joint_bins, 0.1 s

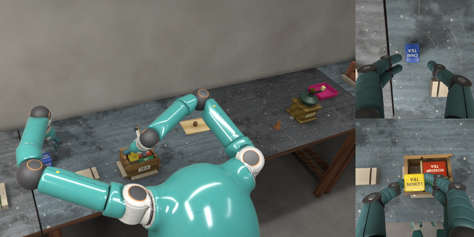R joints 129 25 -76 114 -105 99 27, 406 90 146, 55 -1 -83, -1 -100 1, 32, tips 0 -25 145, 12 24 146, -12 24 147. L joints 112 88 -89 85 -78 76 -71, 576 418 108, 18 -2 -98, -5 -100 1, 48, tips 0 33 145, 12 -32 146, -12 -32 147. Torso joints 411. Base. Camera -531 525 1227, 63 -43 -65, -46 -88 12

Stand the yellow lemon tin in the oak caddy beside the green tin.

126 127 127 128 127 127 128 35 128 128 128 128 128 128 128 128 128 124 126 126 127 127 123 131 99 128 128 128 128 128 128 128 128 128 130 128 128 128
